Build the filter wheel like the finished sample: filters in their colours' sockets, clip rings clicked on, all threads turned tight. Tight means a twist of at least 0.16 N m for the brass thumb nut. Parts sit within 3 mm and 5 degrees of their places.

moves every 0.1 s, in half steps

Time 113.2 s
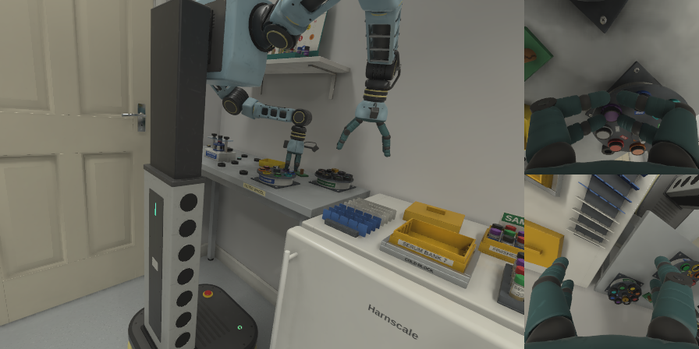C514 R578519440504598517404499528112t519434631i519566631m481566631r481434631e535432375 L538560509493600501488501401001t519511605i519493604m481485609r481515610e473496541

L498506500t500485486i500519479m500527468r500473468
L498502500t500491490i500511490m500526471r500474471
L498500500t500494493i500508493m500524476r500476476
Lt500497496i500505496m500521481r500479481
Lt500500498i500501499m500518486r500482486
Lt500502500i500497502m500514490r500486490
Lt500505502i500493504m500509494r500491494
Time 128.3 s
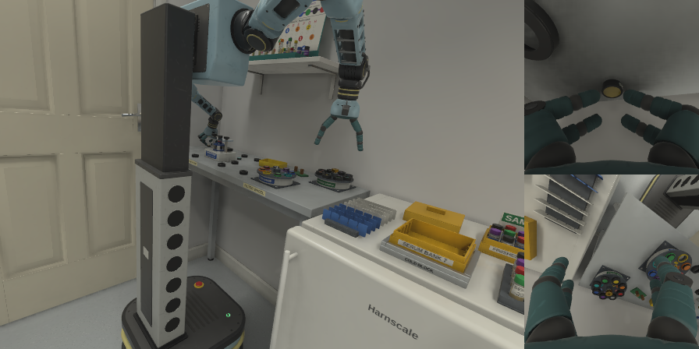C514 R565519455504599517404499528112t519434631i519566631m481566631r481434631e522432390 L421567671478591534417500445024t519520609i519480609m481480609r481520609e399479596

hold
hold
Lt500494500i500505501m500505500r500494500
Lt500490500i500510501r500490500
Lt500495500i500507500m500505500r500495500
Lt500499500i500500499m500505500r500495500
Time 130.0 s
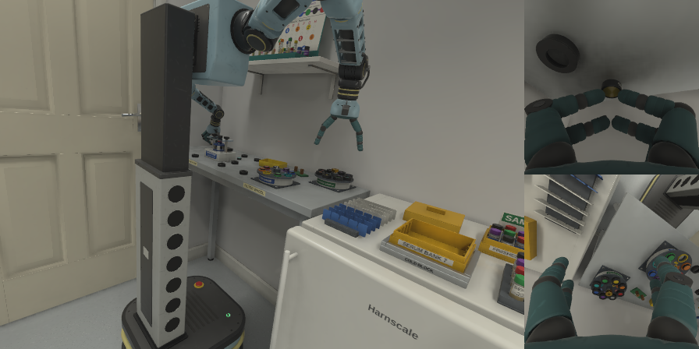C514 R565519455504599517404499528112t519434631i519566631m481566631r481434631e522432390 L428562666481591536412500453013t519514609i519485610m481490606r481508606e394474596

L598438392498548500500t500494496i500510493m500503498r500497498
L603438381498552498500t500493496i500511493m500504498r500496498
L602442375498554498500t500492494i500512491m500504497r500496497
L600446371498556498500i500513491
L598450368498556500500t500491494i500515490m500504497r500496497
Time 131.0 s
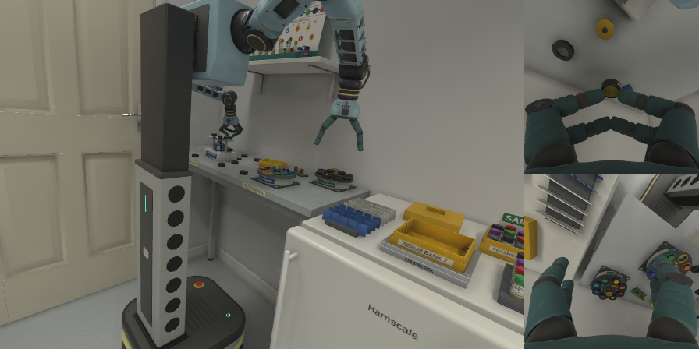C514 R565519455504599517404499528112t519434631i519566631m481566631r481434631e522432390 L465543618508592539402500522013t519514609i519485610m481493604r481505605e388469596

L584472355498558500500
L582476353498558500500
L580480351498558500500
L578482351498558500500
L576486349498558500500t500493497i500512492m500501500r500499500
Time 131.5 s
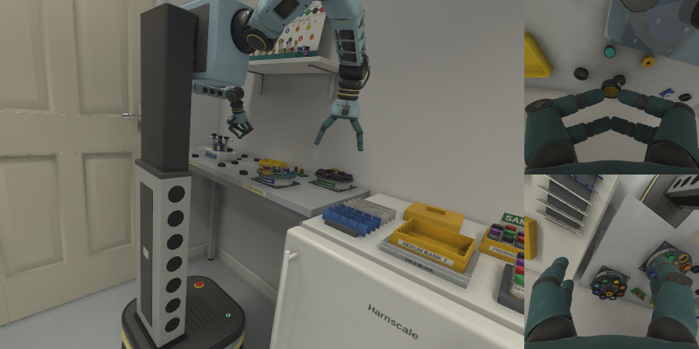C514 R565519455504599517404499528112t519434631i519566631m481566631r481434631e522432390 L482539590522592532418499557013t519514609i519485610m481493604r481505605e398477596

L572488348500558498500t500495498i500509494m500498502r500502502
L570492346500558498500
L566494344500558498500
L564498344500558500500e600544472
L562502344500558498500e604540465
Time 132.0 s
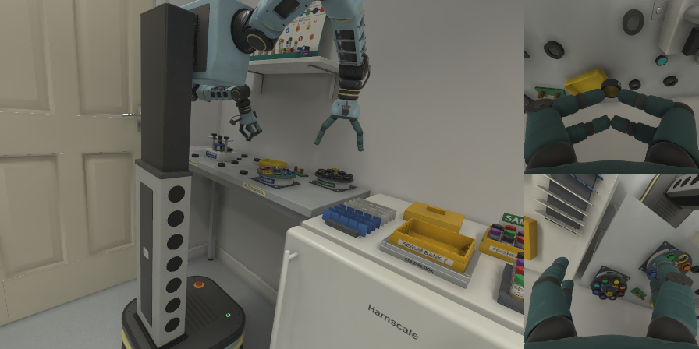C514 R565519455504599517404499528112t519434631i519566631m481566631r481434631e522432390 L494537563531592523442499581013t519514610i519485610m481491606r481507606e415488592

L559506343498558498500
L557510343498558498500t500494497i500510493m500502499r500499499
L553516341498558500500t500493496i500512492m500503498r500497498
L549520341500558498500t500493495i500513490m500504497r500496497
L547526342500556498500t500492495i500514490m500504497r500496497
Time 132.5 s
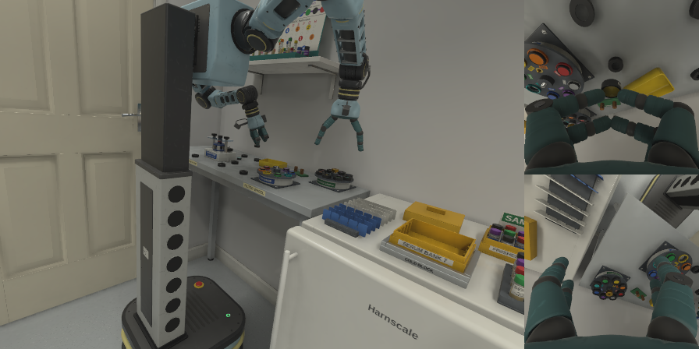C514 R565519455504599517404499528112t519434631i519566631m481566631r481434631e522432390 L507540530538592508480499598013t519514610i519485610m481493606r481506606e435494582

L545530344498556498500t500491494i500515489m500504497r500496497
L540536350498552498500i500515488r500495496
L535540359498548498500m500504497
L528542377498542498500r500496497
L522542396498536498500
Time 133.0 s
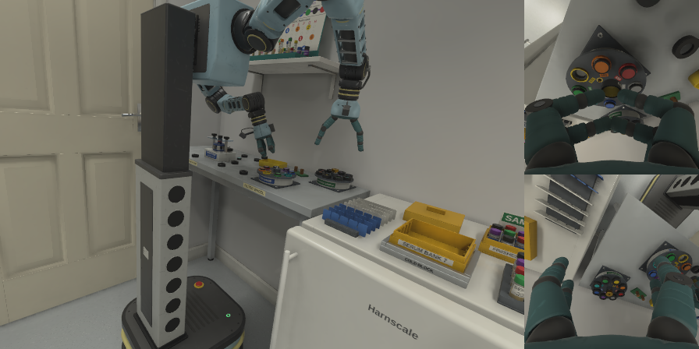C514 R565519455504599517404499528112t519434631i519566631m481566631r481434631e522432390 L515547501539592495514499599013t519514610i519485610m481493605r481505605e450498567

L515542418498528498500
L511540439498520498500
L507534459498514498500
L502526478
L499516490
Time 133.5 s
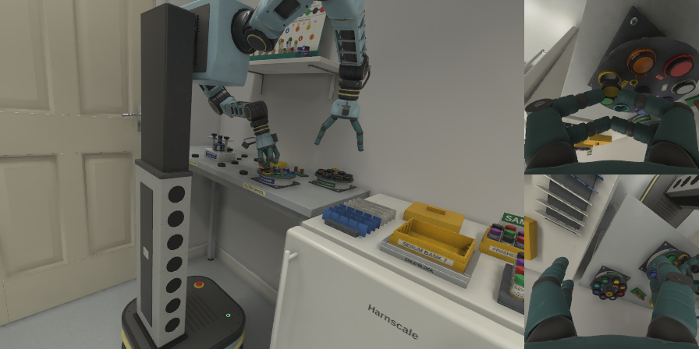C514 R565519455504599517404499528112t519434631i519566631m481566631r481434631e522432390 L518554489539592489528499596013t519514610i519485610m481493605r481505605e454499558

Lt500493495i500512491m500501499r500499499
Lt500495497i500509494m500498501r500502501
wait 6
L496498500
L494498500
hold
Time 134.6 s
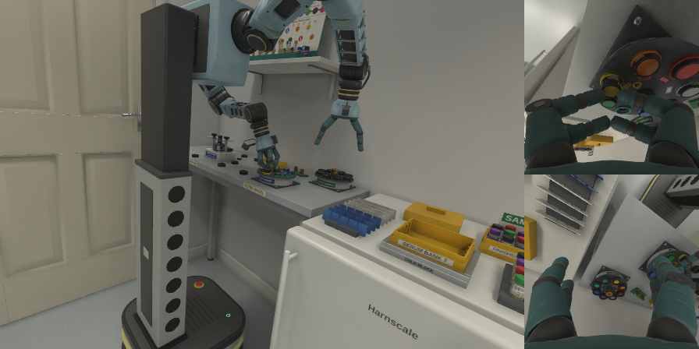C514 R565519455504599517404499528112t519434631i519566631m481566631r481434631e522432390 L518555488539591488529500596013t519514610i519485610m481491606r481507606e454499558

hold
hold
L498500502
L498504502
L498506502
L496510502
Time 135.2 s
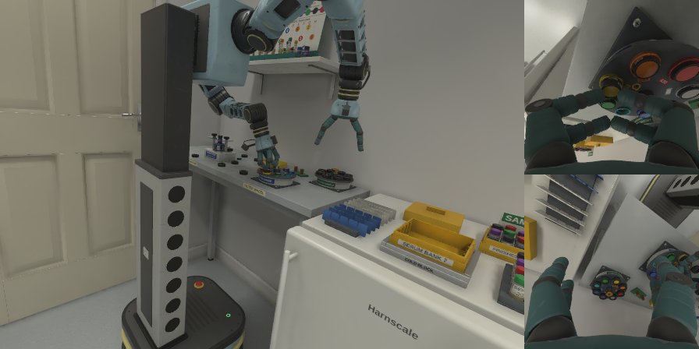C514 R565519455504599517404499528112t519434631i519566631m481566631r481434631e522432390 L518556488539591489529500596013t519514610i519485610m481491606r481507606e454499558

L496510500
L498512500
L498512500
L498514500t500494497i500510493m500501500r500499500
L498514500t500493496i500511492m500503498r500498498
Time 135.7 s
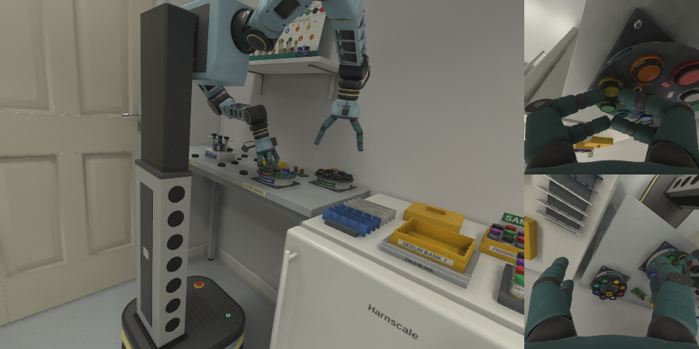C514 R565519455504599517404499528112t519434631i519566631m481566631r481434631e522432390 L518557488539591488529500596013t519514610i519485609m481492606r481507606e454499558

L498510500i500512492m500504498r500497498
L498506500t500492495i500513491m500504497r500496497
L498502500t500491495i500514490m500504497r500495497
L498500500t500490494i500515490m500504497
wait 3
L496498500t500495497i500508495m500502498r500498498
L496494502500498500500t500500499i500500499m500500499r500500499
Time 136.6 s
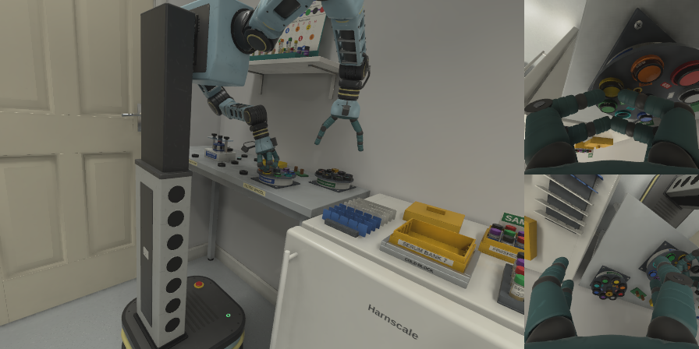C514 R565519455504599517404499528112t519434631i519566631m481566631r481434631e522432390 L518557488539591489529500596013t519515610i519485609m481493605r481505605e454499558

L495484508500490500500t500502500i500498500m500498500r500502500
L490470521500478502500t500505500i500495500m500496500r500504500
L481462542500456504500t500506500i500493500m500491501r500511501
L473462562500434506500i500496500m500490503r500511503
L468470581501414508500i500499500r500510503
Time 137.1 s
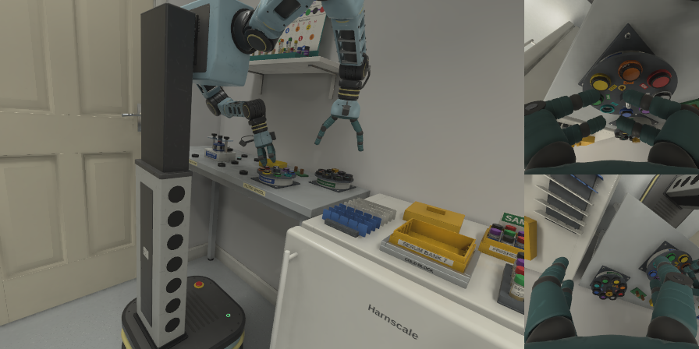C514 R565519455504599517404499528112t519434631i519566631m481566631r481434631e522432390 L515552495538592497506500600025t519520609i519479609m481484607r481515607e452500560

L465476591499402510500m500495503
L464484599499394510500r500504502
L464490601497390510500m500498501
L464496601497388510500
L464500603497388508500e464518497
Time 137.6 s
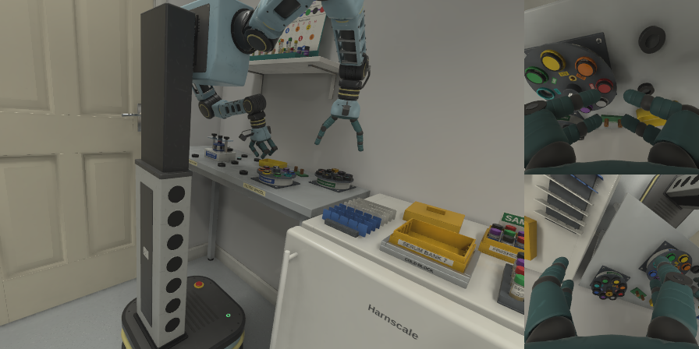C514 R565519455504599517404499528112t519434631i519566631m481566631r481434631e522432390 L509549514526595518440501580024t519521609i519480609m481480609r481520609e444505560

L466502603495388508500
L466504605495390506500
L469508607492390505500
L469512607492390505500
L469514609490390503500
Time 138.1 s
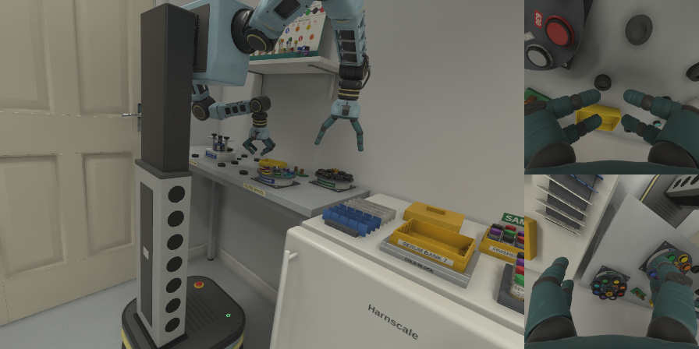C514 R565519455504599517404499528112t519434631i519566631m481566631r481434631e522432390 L504550532507597524404500527024t519521609i519480609m481480609r481520609e436508560

L467516611490390501500
L467518613490390499500
L465520613492390497500
L463524615492390497500
L461526618494390495500
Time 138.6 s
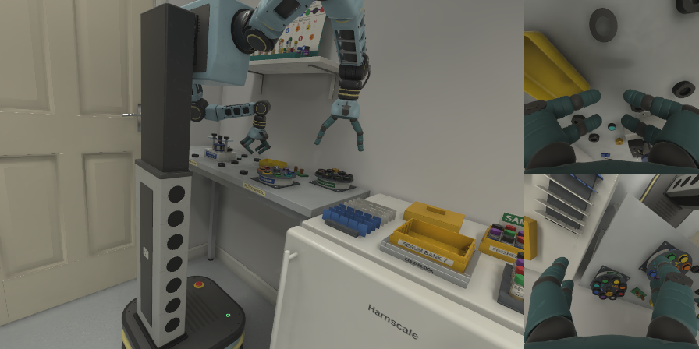C514 R565519455504599517404499528112t519434631i519566631m481566631r481434631e522432390 L497554556491599515414500449024t519521609i519480609m481480609r481520609e428510560

L459530618493392493500
L457532618495392492500e464502503
L455534614495396492500
L455536608497402490500
L456538596499414492500
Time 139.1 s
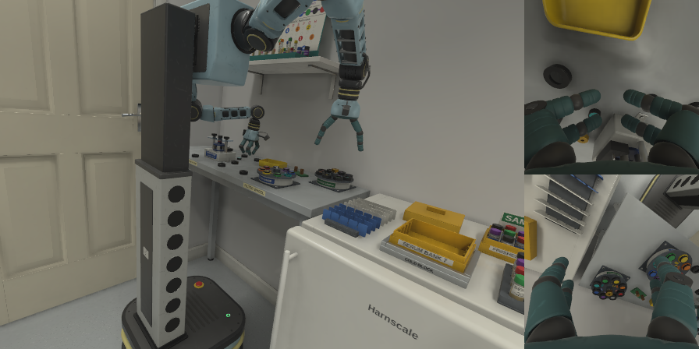C514 R565519455504599517404499528112t519434631i519566631m481566631r481434631e522432390 L490561578489599503468499405024t519521609i519480609m481480609r481520609e422511560

L459536584501426492500
L463534565502440494500
L470530551502454494500
L477526534502468496500
L484520521502480498500
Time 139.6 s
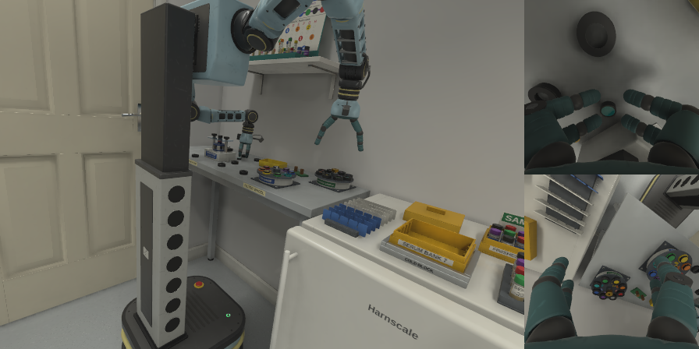C514 R565519455504599517404499528112t519434631i519566631m481566631r481434631e522432390 L484567589492600500501500400024t519521609i519480609m481480609r481520609e418511559

hold
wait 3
L498500500
hold
hold
L498506500
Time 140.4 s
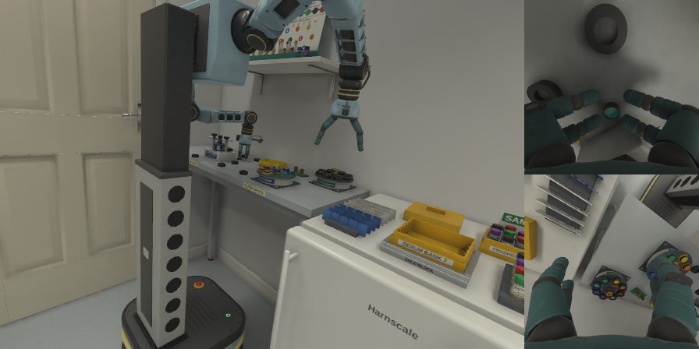C514 R565519455504599517404499528112t519434631i519566631m481566631r481434631e522432390 L484568590493600500506500400024t519521609i519480609m481480609r481520609e418511559

L498512500
L498514500
hold
hold
hold
hold
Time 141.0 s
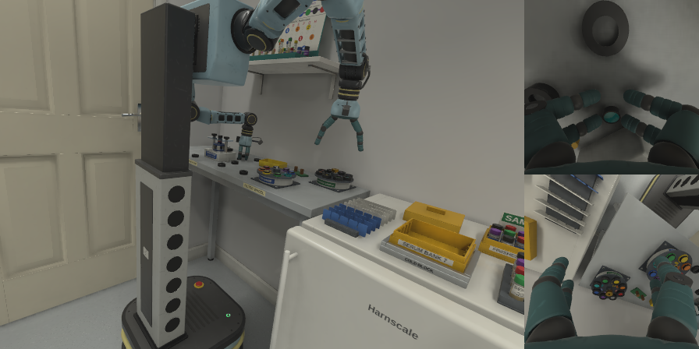C514 R565519455504599517404499528112t519434631i519566631m481566631r481434631e522432390 L484570590493600500506500400024t519521609i519480609m481480609r481520609e418511558

Lt500494500i500505500m500506500r500495500
Lt500489500m500510500
Lt500495500i500505500m500505500r500495500
Lt500495500i500505500m500499500
Li500505500m500498500r500501500
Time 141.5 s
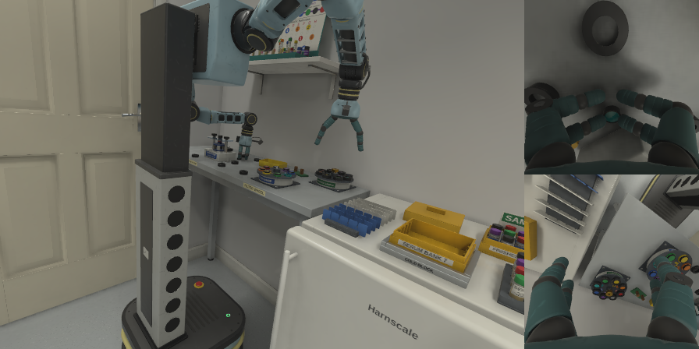C514 R565519455504599517404499528112t519434631i519566631m481566631r481434631e522432390 L484570590493600500506500400010t519512610i519486609m481485609r481515609e418511558

Lt500498498i500502498m500503498r500497498
Lt500498498i500502498m500506498r500496498
Lt500498498i500502498m500507498r500495498
Lt500498499i500503499r500495498
L498500500t500498499i500503498m500507497r500494497
Li500503498m500507496r500493496
Lt500498499m500508495r500492495
Li500502499m500509495
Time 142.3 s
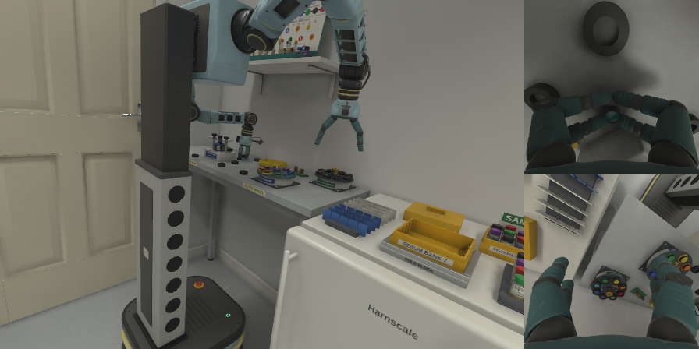C514 R565519455504599517404499528112t519434631i519566631m481566631r481434631e522432390 L484570590493600500506500400000t519507606i519492606m481486609r481516609e418511559

Li500502499m500509494r500491495
Lt500499499i500502499m500510494r500490494
L498498500t500499499i500502499
L498494500t500498499i500503498m500511493r500489493
L498486500t500498499r500488493
L496480500t500501501i500499501m500508496r500493496
L496482500t500503502i500495503m500504498r500497498
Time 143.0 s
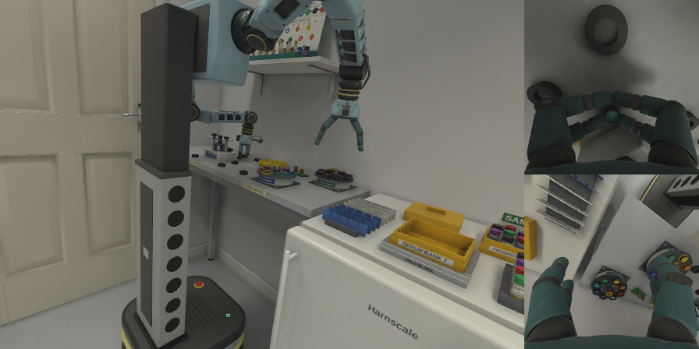C514 R565519455504599517404499528112t519434631i519566631m481566631r481434631e522432390 L484568590493600500506500400000t519507606i519493605m481486610r481516609e418511559

Lt500503502
Lt500501501i500498501m500505497r500495497
Lt500498498i500504497m500509493r500491494
Lt500494496i500509494m500514490r500486491
Lt500494495i500509493m500515488r500485489
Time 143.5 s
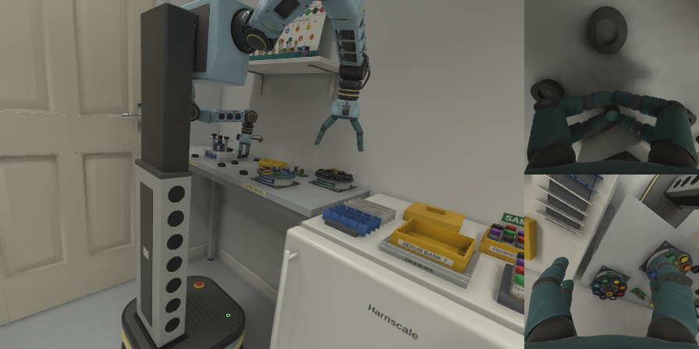C514 R565519455504599517404499528112t519434631i519566631m481566631r481434631e522432390 L484567590493600500506500400000t519507606i519493605m481486610r481516609e418511559

L498498498t500497497i500505496m500514489r500486490
L501490492500504498500t500504504i500496505m500504500r500494500
L509478481500510500500t500505504i500495505m500505499r500493499
L519464460500522500500r500492499
L529454437500536500500m500507497r500491497
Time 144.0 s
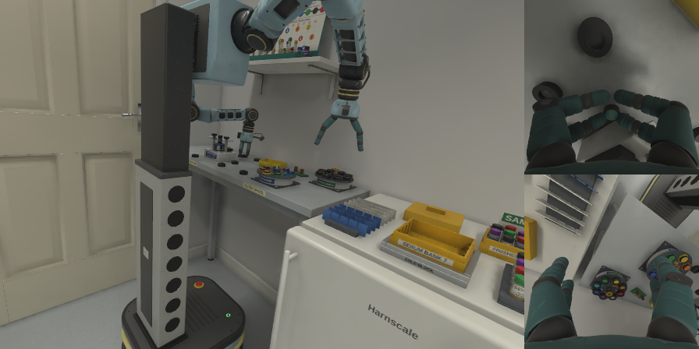C514 R565519455504599517404499528112t519434631i519566631m481566631r481434631e522432390 L485564587493600501499501400004t519510609i519490609m481485612r481514612e418511558

L539444411498552500500i500499501m500508496r500491496
L545440392498564500500m500509495r500490495
L550438376498572500500m500510494r500490494
L549440368500578500500t500499500m500511493r500489493
L547444362500580500500
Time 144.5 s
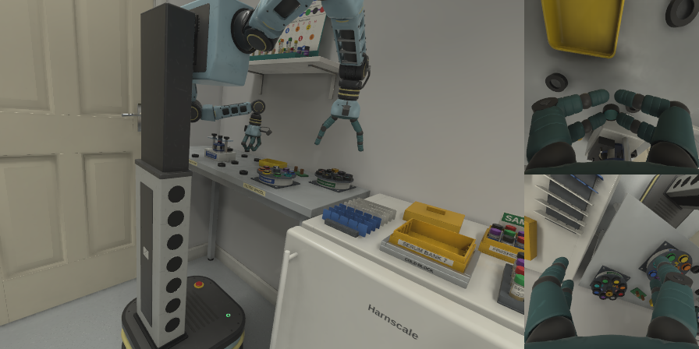C514 R565519455504599517404499528112t519434631i519566631m481566631r481434631e522432390 L495553565494600504457501410004t519510609i519490609m481485612r481514612e422511556

L545450360498584500500m500512492r500488492
L543456358498586500500m500513491r500488491e555494489
L542460356498588500500m500514490r500487490
L540468352498590500500m500514489
L538474352498590500500m500515488r500486489
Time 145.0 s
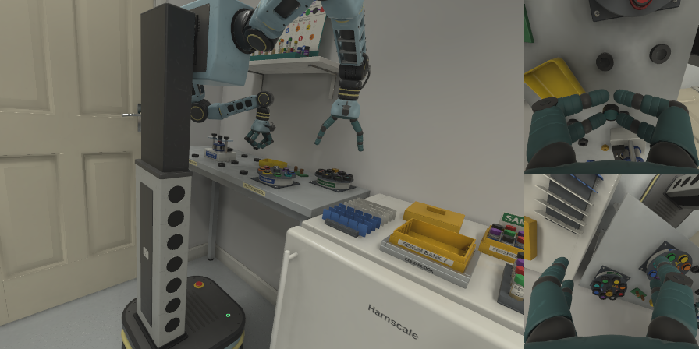C514 R565519455504599517404499528112t519434631i519566631m481566631r481434631e522432390 L502545541496600507418500443004t519510609i519490609m481485612r481514612e432511554

L536484357498588500500m500516488r500485488
L535492365498584500500m500516487r500485487
L532504379498576500500m500517486r500484486e562480473
L528512397498566500500m500518485r500484485e561474489
L521520418498552500500r500483485e554472502
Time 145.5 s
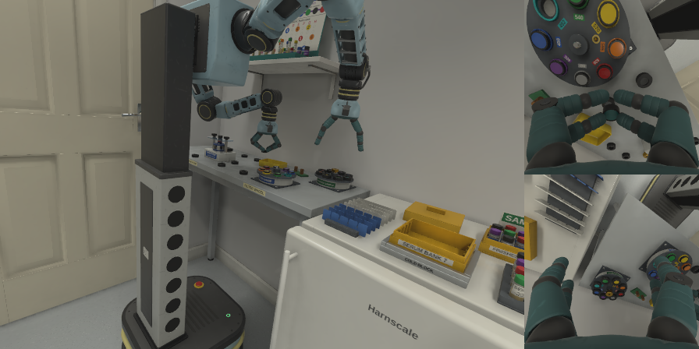C514 R565519455504599517404499528112t519434631i519566631m481566631r481434631e522432390 L510544514499600508400500497004t519510609i519490609m481485612r481514612e445507548

L517524438498538498500m500519484r500483484e545474508
L511524459498524498500m500519483r500482484e531480506
L506520475498516498500m500520482r500482483
L501512488498508500500m500520481r500481482
Lm500521481
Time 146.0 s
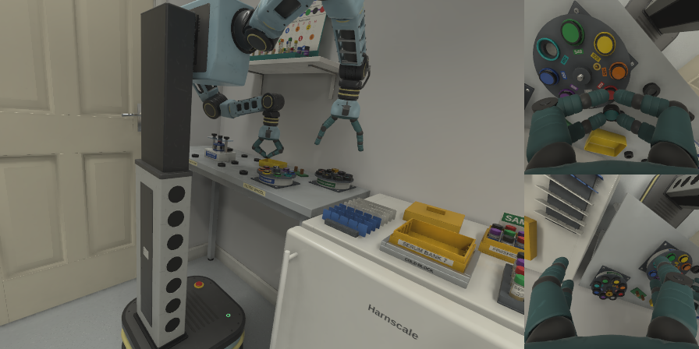C514 R565519455504599517404499528112t519434631i519566631m481566631r481434631e522432390 L512548507501600507401500512004t519510609i519490609m481485612r481514612e451504549

Lm500521480r500480481
Lm500522479r500480480
Lm500522478r500479479
hold
Lm500523477r500478478
Lm500523476r500478477
Lm500524475
Lr500477476
Lm500524474r500477475
Lm500525474r500476475
Lm500525473
Lr500475474e511492511
Le518484523
Lr500475473e522480526
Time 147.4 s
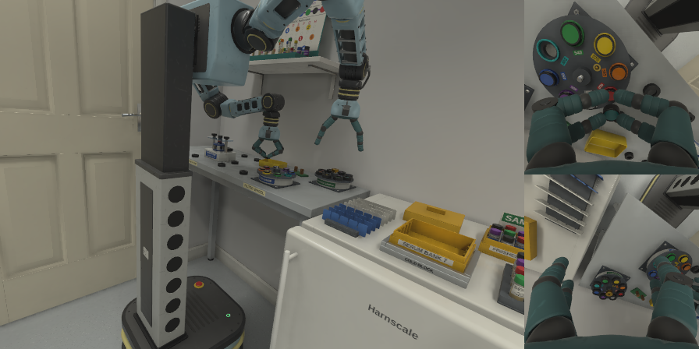C514 R565519455504599517404499528112t519434631i519566631m481566631r481434631e522432390 L512549507501600507401500512004t519510609i519490609m481485612r481514611e452503550

hold
hold
hold
hold
hold
